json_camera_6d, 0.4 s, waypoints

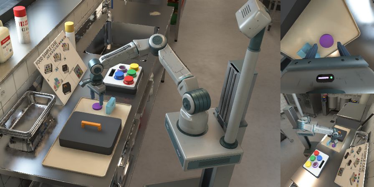R -247 38 1920, -5 81 59, -68 -46 57, 67. Base. Camera 1217, 4 -81 -58
{"arm": {"position": [-0.247, 0.038, 1.920], "rotation": [-0.732, 0.374, -0.569, -0.679, -0.457, 0.574], "gripper": 0.067}, "base": [0.000, 0.000, 0.000]}

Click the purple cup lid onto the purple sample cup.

{"arm": {"position": [-0.247, 0.069, 1.938], "rotation": [-0.732, 0.371, -0.571, -0.680, -0.458, 0.573], "gripper": 0.067}, "base": [0.000, 0.000, -0.001]}
